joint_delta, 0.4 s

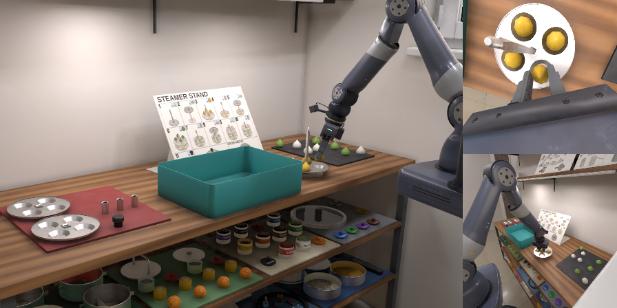R joints -19 44 99 21 22 -44, 499 182 73, 22 22 -95, 70 -72 0, 28. Torso joints 533. Base. Camera -911 1352 543, 84 -48 -26, -49 -87 3

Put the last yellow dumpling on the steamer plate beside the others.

R501509500511492488499 B500500500
